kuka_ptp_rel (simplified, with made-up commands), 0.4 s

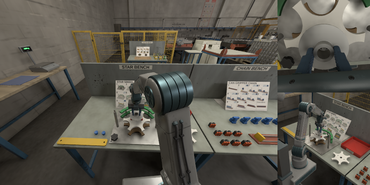R joints -25 19 -11 107 5 55 18, 507 129 163, 0 0 -100, -10 -99 -1, 39. Torso joints 519. Base. Camera 12 144 688, 83 -6 -56, -7 -100 0

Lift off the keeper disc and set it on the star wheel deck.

PTP_REL {A1 1.66, A2 -7.12, A3 -1.08, A4 3.59, A5 -1.48, A6 3.41, A7 -2.09}
GRIP(27.9)
